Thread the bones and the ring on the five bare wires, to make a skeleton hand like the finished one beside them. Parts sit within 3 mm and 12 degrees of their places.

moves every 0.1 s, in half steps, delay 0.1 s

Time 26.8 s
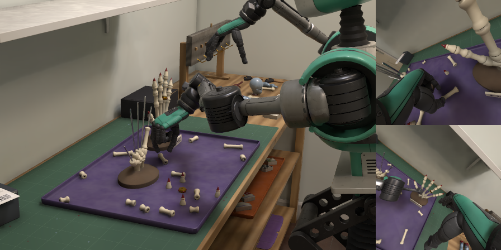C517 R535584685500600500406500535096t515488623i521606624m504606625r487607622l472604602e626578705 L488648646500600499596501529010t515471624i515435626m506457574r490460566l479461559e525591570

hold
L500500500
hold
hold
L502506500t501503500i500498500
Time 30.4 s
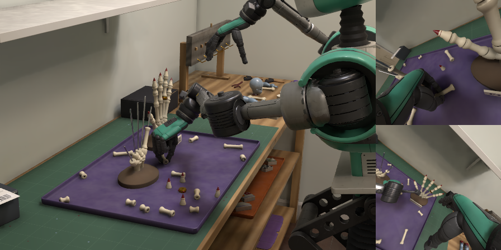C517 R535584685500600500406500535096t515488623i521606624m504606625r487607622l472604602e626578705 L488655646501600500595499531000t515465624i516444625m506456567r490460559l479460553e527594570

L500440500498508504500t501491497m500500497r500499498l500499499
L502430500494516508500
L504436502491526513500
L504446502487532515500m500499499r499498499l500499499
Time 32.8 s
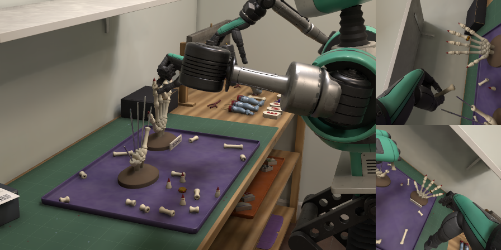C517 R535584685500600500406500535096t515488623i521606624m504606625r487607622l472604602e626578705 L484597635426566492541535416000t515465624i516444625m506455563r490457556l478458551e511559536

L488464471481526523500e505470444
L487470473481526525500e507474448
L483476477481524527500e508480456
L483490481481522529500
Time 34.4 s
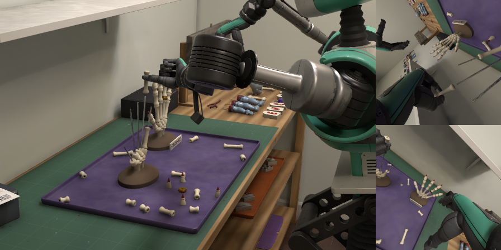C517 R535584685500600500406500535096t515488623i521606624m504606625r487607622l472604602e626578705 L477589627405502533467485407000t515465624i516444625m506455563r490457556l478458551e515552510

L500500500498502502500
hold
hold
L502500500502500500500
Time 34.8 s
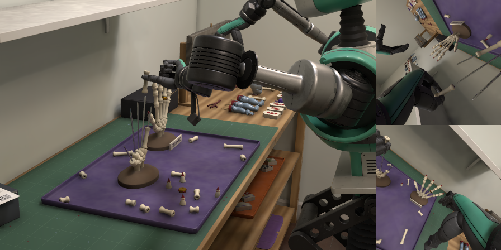C517 R535584685500600500406500535096t515488623i521606624m504606625r487607622l472604602e626578705 L477589627406501534466483407000t515465624i516444625m506455563r490457556l478458551e515552510

L502502500506500500500
L502504500508500500500
L500506498
L500508498
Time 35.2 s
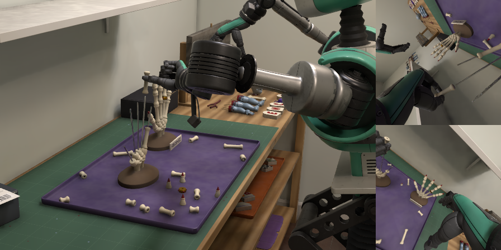C517 R535584685500600500406500535096t515488623i521606624m504606625r487607622l472604602e626578705 L477589627406500534466487407000t515465624i516444625m506455563r490457556l478458551e514555510

L500510498
L500508500
L500508498
L500510498
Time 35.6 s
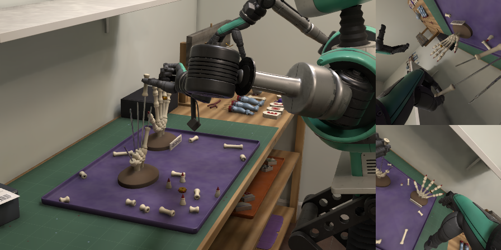C517 R535584685500600500406500535096t515488623i521606624m504606625r487607622l472604602e626578705 L477591627406500534466487407000t515465624i516444625m506455563r490457556l478458551e514556510

L500510498
L500506500
L500502500
hold
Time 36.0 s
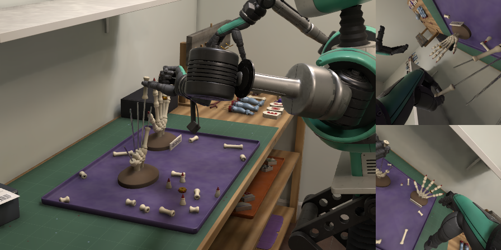C517 R535584685500600500406500535096t515488623i521606624m504606625r487607622l472604602e626578705 L477593627406500534466487407000t515465624i516444625m506455563r490457556l478458551e513557510

hold
L498538492e496520500
L495576486e492544502
L493592484
L493582486
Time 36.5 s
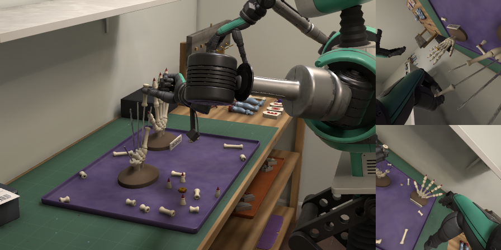C517 R535584685500600500406500535096t515488623i521606624m504606625r487607622l472604602e626578705 L476603625406500534466487407000t515465624i516444625m506455563r490457556l478458551e512564510

L495578488
L495576488e498546502
L495570488e500538504
L495560490e500534504
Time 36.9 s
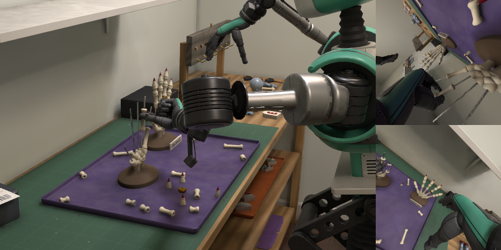C517 R535584685500600500406500535096t515488623i521606624m504606625r487607622l472604602e626578705 L475619623406500534466487407000t515465624i516444625m506455563r490457556l478458551e512574510

L498544494e500526502
L498528496e500516502
L498510498
hold
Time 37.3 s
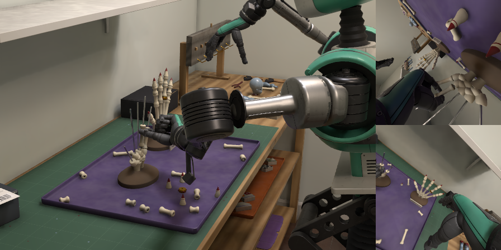C517 R535584685500600500406500535096t515488623i521606624m504606625r487607622l472604602e626578705 L475626621406500534466487407000t515465624i516444625m506455563r490457556l478458551e512578510

hold
hold
Lt501496499i501503499
Lt500499500i500500501
Lt500501500i500499500
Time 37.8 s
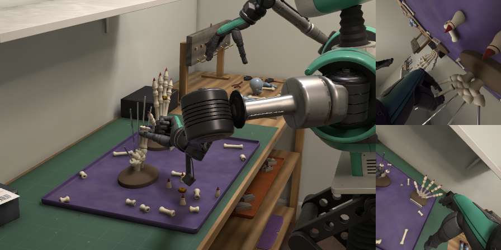C517 R535584685500600500406500535096t515488623i521606624m504606625r487607622l472604602e626578705 L475627621406500534466487407002t515466624i516443626m506455563r490457556l478458551e512578510

Lt500502500i500499500
Lt500502500i500498499
Lt500503500i499497500
Lt500504500i499494500m500502503r500500503l500501503
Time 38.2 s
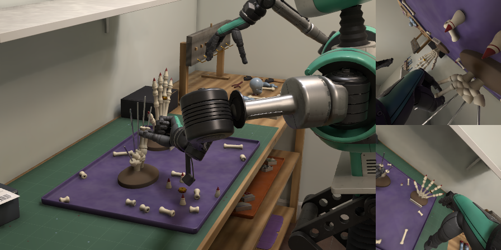C517 R535584685500600500406500535096t515488623i521606624m504606625r487607622l472604602e626578705 L475627621406500534466487407005t515468624i516441625m506455563r490457556l478458551e512578510

Lt500503500i499494500m500502505r500501504
Lm500501508r500502507l501502506
Ll500501503
L508496498m500500504r500499503l500500503
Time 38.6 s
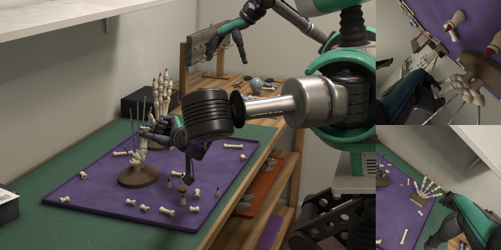C517 R535584685500600500406500535096t515488623i521606624m504606625r487607622l472604602e626578705 L475627621406500534466487407009t515471624i515437625m506457569r490459562l478460556e512578510

L518492495m500500502r500500502l500500502
L529480482502498494500m500500502r500500502
L536464462501494486500m500500502
L529452446503486478500r500500501l501500501e515460447
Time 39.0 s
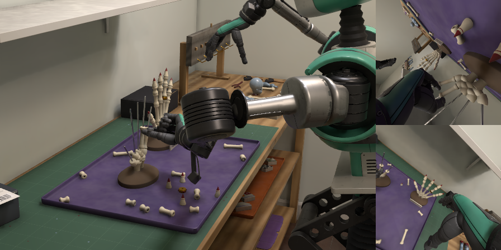C517 R535584685500600500406500535096t515488623i521606624m504606625r487607622l472604602e626578705 L480623618406504533467489406010t515471624i515435625m507457573r490459565l478460558e513576505

L515448443503480472500m500499502r500501501e517454449
L503452444502478468500e520452457
L497454446500476466500l500501501e522452459
L493458444500474466500
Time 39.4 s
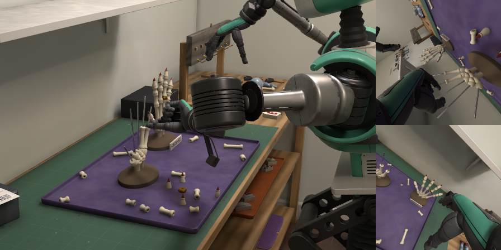C517 R535584685500600500406500535096t515488623i521606624m504606625r487607622l472604602e626578705 L482615607404521521478496403010t515471624i515435625m507456574r490460566l479460559e516568498

L491456442502474466500
L483462437504476466500
L470468431504480466500
L454484432506482464500
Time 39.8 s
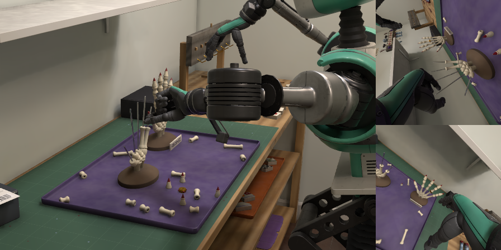C517 R535584685500600500406500535096t515488623i521606624m504606625r487607622l472604602e626579705 L480608594410543506494501400010t515471624i515435625m507456575r490460566l478461560e522561488

L439504441508484462500e532488464
L430522458508484462500
L428530472506484462500
L433538485504484462500
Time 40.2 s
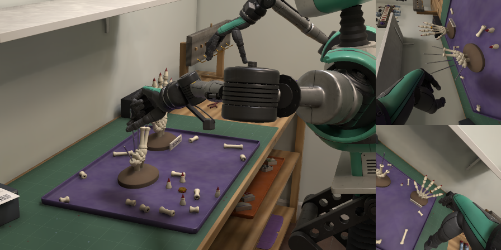C517 R535584685500600500406500535096t515488623i521606624m504606625r487607622l472604602e626578705 L466611583427568498508506401010t515471624i515435625m507456575r490460566l478461560e528558482

L438536493502484462500e474494535
L442536497500482462500e470492546
L444538499500482464500
L442540499502480466500
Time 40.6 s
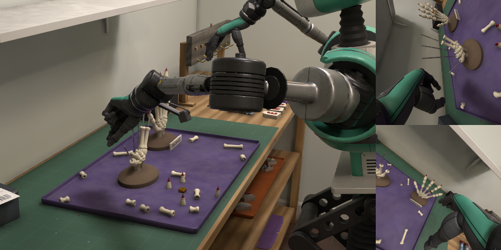C517 R535584685500600500406500535096t515488623i521606624m504606625r487607622l472604602e626578705 L454620581447585491522503402010t515471624i515435625m507456575r490460566l478461560e522556491

L440544497504480466500
L438548493510480465500
L435554487514480467500
L433558481516480467500
